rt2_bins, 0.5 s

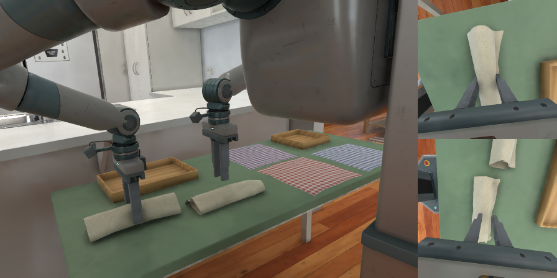R 446 -113 81, 0 0 -100, 99 -16 0, 29. L 505 156 27, -1 -1 -100, 99 -16 -1, 45. Base. Camera -175 437 413, 75 -61 -25, -64 -76 -5

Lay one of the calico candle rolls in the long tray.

0 128 128 128 128 128 128 198 133 127 146 128 128 128 179 128 128 128
